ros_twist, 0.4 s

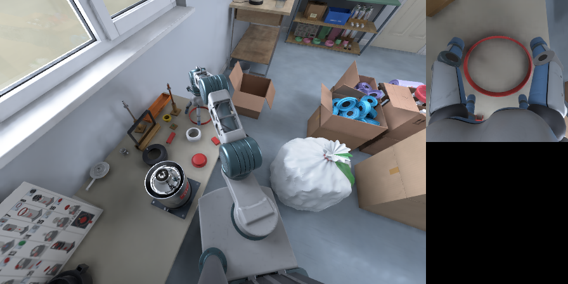R 729 137 39, 0 0 -100, -17 -99 0, 160, tips 0 -93 157, 94 0 157, 0 94 158, -94 0 157. Base. Camera 9 153 784, 53 -8 -84, -14 -99 0

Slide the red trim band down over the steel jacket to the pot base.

twist: {linear: {x: 0.001, y: -0.003, z: -0.041}, angular: {x: 0.00, y: 0.00, z: 0.00}}
gripper: {position: 0.160}
thumb: {thumb_x: 0.000, thumb_y: 0.000, thumb_z: 0.000}
index: {index_x: 0.000, index_y: 0.000, index_z: 0.000}
middle: {middle_x: 0.000, middle_y: 0.000, middle_z: 0.000}
ring: {ring_x: 0.000, ring_y: 0.000, ring_z: 0.000}
cmd_vel: {linear: {x: 0.000, y: 0.000}, angular: {z: 0.000}}
